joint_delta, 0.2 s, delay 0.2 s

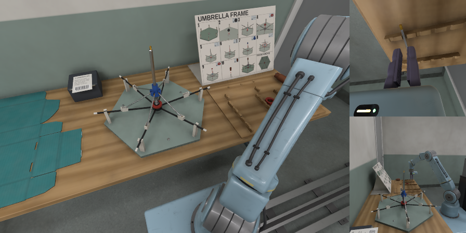R joints 53 32 -12 86 -13 74 3, 327 -480 813, 0 0 -100, 100 0 0, 10. Torso joints 282. Base. Camera 14 159 1267, 63 -22 -75, -33 -95 0

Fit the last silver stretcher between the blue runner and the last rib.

R509527502502518464500500 B500500500
